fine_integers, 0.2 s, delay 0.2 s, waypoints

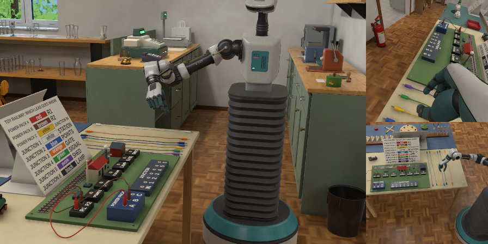R 515 -411 938, 0 42 -91, 100 -1 0, 11, tips 15 28 125, 16 65 126, 6 43 74, -10 40 66, -21 39 60. Base. Camera 2408 41 1416, -95 -18 -26, -20 98 2
51451,-41086,93813,-19873,-19782,-4413,1119,1512,2790,12451,1556,6478,12550,636,4341,7425,-956,4025,6599,-2087,3920,5960,0,0,0

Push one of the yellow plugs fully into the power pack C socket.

51853,-38092,87604,-19861,-19777,-4416,1091,1524,2791,12456,1543,6521,12557,551,4353,7431,-1011,4025,6605,-2042,3928,5964,-56,-11,-1
